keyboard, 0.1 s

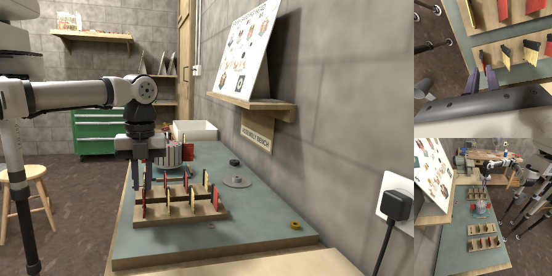R -146 256 554, 1 100 0, 97 -1 22, 17. Base. Camera 377, 1 24 97, 100 -3 0

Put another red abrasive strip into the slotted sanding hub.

> f7
